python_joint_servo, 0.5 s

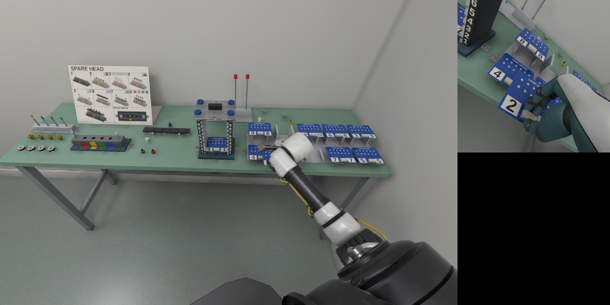R joints 4 36 98 12 -67 38, 467 -476 96, 4 -3 -100, 86 -51 5, 9, tips 15 33 125, 24 57 126, 6 57 125, -10 42 56, -22 42 51. Torso joints 413. Base. Head -28 45. Camera 66 -44 713, 62 -33 -71, -47 -88 0
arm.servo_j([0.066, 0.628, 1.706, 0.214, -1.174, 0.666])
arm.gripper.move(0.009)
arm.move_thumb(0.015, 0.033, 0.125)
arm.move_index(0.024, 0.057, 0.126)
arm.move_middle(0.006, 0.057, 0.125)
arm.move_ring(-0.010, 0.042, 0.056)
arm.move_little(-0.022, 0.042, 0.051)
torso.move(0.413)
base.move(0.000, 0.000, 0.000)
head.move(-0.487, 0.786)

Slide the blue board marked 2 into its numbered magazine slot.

arm.servo_j([0.124, 0.427, 1.753, 0.041, -1.279, 0.613])
arm.gripper.move(0.000)
arm.move_thumb(0.016, 0.048, 0.120)
arm.move_index(0.022, 0.049, 0.123)
arm.move_middle(0.006, 0.050, 0.122)
arm.move_ring(-0.011, 0.042, 0.057)
arm.move_little(-0.021, 0.041, 0.052)
